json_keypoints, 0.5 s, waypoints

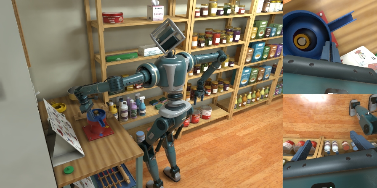R -4 -449 756, -1 0 -100, 0 100 0, 110. L 201 595 936, -28 -19 -94, -60 80 2, 4. Base. Camera -937 1218 1751, 65 -62 -45, -69 -72 0
{"right": {"points": [-3.2, -449.5, 876.0, -3.8, -514.1, 755.8, -3.9, -384.1, 756.2]}, "left": {"points": [234.5, 617.2, 1049.1, 193.6, 604.3, 936.4, 208.2, 584.9, 935.9]}, "base": [0.0, 0.0, 0.000]}

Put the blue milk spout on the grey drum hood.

{"right": {"points": [-3.1, -449.3, 876.2, -3.6, -513.9, 756.0, -3.7, -383.9, 756.4]}, "left": {"points": [233.5, 616.7, 1047.5, 189.0, 610.3, 934.5, 212.6, 578.9, 933.9]}}
